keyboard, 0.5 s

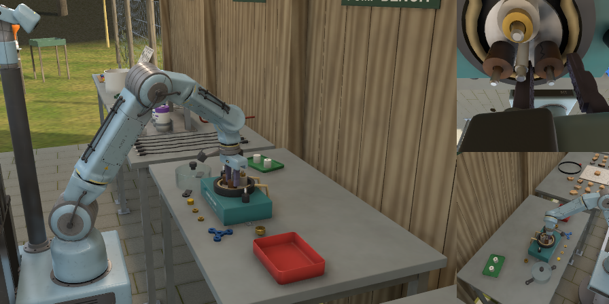R -4 567 1407, 0 100 -1, 52 0 -85, 36. Base. Camera 671, 0 32 95, 100 1 0

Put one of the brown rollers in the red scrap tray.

> d1 f2 s2 x15
